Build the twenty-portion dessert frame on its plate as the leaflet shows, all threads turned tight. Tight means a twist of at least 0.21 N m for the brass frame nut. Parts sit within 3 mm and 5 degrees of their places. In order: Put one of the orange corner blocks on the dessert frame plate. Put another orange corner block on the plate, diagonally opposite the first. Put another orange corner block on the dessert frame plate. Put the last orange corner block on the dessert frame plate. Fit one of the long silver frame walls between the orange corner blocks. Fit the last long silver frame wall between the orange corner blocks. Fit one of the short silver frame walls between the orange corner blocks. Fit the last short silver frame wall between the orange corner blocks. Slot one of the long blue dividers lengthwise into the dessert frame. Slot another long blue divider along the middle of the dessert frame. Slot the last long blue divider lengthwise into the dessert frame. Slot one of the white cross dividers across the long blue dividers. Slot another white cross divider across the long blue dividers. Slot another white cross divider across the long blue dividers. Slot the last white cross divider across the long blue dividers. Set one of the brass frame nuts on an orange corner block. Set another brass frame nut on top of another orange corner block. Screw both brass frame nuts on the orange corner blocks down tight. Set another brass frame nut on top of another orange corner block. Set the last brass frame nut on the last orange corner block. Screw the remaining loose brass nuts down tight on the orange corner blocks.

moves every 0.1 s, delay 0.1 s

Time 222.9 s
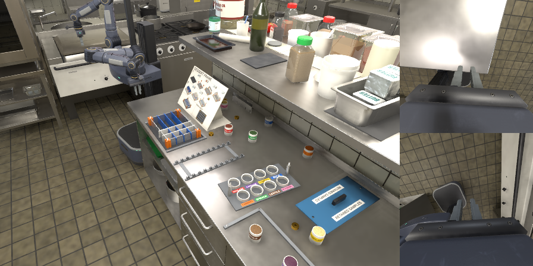C536 R242696850500600500461500592018e315603854 L386739700501600500414500449018e313671719

B467509499
B460510499
B455511500
B449513500
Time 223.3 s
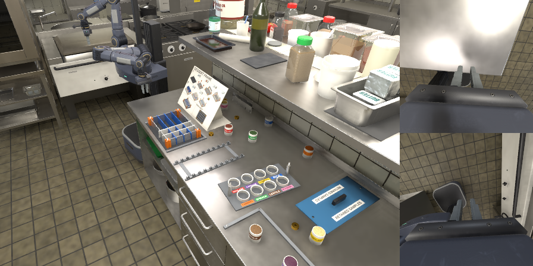C536 R257695857500600500461500592018e331603861 L401739708500600500414500449018e328671727

B444515499
B439516499
B435517499
B433517499
